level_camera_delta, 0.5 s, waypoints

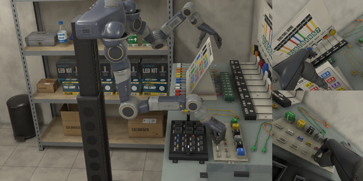R 334 1012 1518, 0 100 0, 98 0 -20, 0, tips 15 41 124, 16 55 125, 7 44 68, -9 40 59, -21 39 54. L 373 712 2029, 0 100 0, -99 0 13, 96, tips 15 12 123, 21 -106 124, 4 -106 125, -13 -107 122, -28 -104 102. Base. Camera 1035, -2 43 90, 100 5 0

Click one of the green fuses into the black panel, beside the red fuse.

R497474500500501498500t503522490i505477489m500500495r499502497l500501499 L500500500500500500500 B500500500
